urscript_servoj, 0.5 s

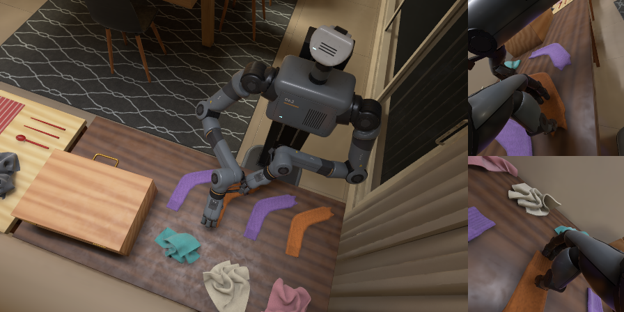R joints 10 39 -34 114 12 -70 47, 544 -196 830, 0 0 -100, 100 -1 0, 44, tips 17 17 123, 26 77 125, 6 77 125, -15 77 121. L joints 16 24 -68 123 6 -72 28, 347 -97 831, 1 0 -100, -62 78 -1, 44, tips 17 -17 123, 26 -76 125, 6 -77 124, -15 -78 121. Torso joints 663. Base. Camera 861 -95 2074, -45 -9 -89, -34 94 8
servoj([0.1704, 0.6888, -0.5849, 1.9915, 0.2073, -1.2293, 0.8258]) # right
rq_move(138) # right
set_thumb([0.017, 0.017, 0.123]) # right
set_index([0.026, 0.077, 0.125]) # right
set_middle([0.006, 0.077, 0.125]) # right
set_ring([-0.015, 0.077, 0.121]) # right
servoj([0.2707, 0.4110, -1.1872, 2.1555, 0.1037, -1.2553, 0.4972]) # left
rq_move(139) # left
set_thumb([0.017, -0.017, 0.123]) # left
set_index([0.026, -0.076, 0.125]) # left
set_middle([0.006, -0.077, 0.124]) # left
set_ring([-0.015, -0.078, 0.121]) # left
set_torso([0.663])
set_base([0.000, 0.000, 0.0000])

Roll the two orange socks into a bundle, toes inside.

servoj([0.1631, 0.6806, -0.5939, 1.9679, 0.1917, -1.2031, 0.8279]) # right
rq_move(139) # right
set_middle([0.006, 0.076, 0.125]) # right
set_ring([-0.016, 0.077, 0.121]) # right
servoj([0.2616, 0.4133, -1.1936, 2.1313, 0.0929, -1.2252, 0.4978]) # left
rq_move(138) # left
set_thumb([0.017, -0.016, 0.123]) # left
set_index([0.026, -0.077, 0.125]) # left
set_ring([-0.016, -0.078, 0.121]) # left
set_base([0.000, 0.000, -0.0001])
